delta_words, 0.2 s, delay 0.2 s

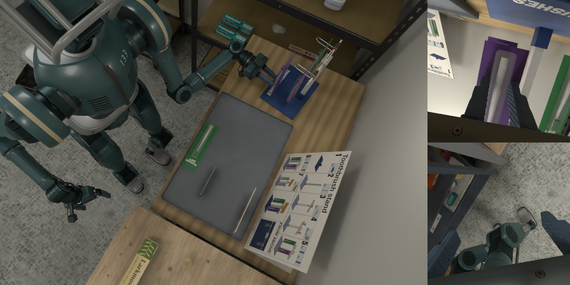R -402 1247 187, 33 94 -1, -88 30 -38, 110. L 325 1043 668, 79 12 -61, 61 0 79, 25. Base. Camera 2002, 6 94 35, 100 -7 0

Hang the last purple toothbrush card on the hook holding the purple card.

R right 0 L right 13 up 2 near 12 tipaway 0 close 2
